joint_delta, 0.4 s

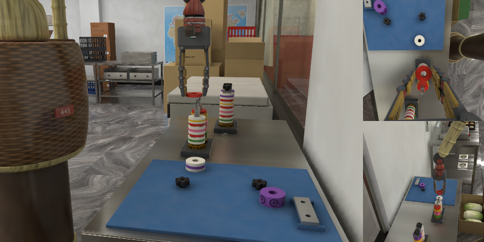R joints -33 16 42 95 -1 27 -80, 456 273 213, 1 -1 -100, -92 -40 -1, 47. Torso joints 490. Base. Camera 935 -570 361, -51 82 -25, 85 53 0

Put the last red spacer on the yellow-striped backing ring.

R469515495483511508542491 B500500500
